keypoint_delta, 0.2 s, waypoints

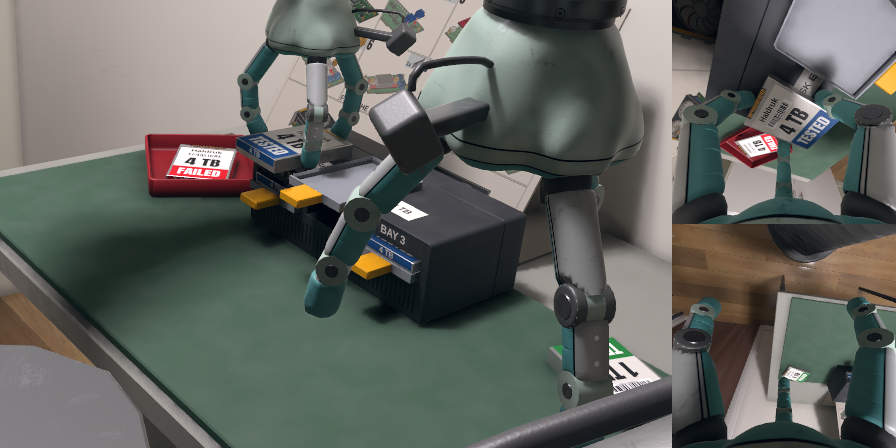R 95 233 398, 0 100 0, -31 0 95, 142, tips 0 -82 147, 71 41 147, -71 41 147. L -3 339 921, 0 100 -1, 16 0 -99, 77, tips 0 47 147, 39 -22 146, -41 -24 147. Camera 448, 4 43 90, 100 -9 0

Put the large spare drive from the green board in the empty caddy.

R500500500500500500500500500 L500500500497500522504500477t500488498i487507498m514509497
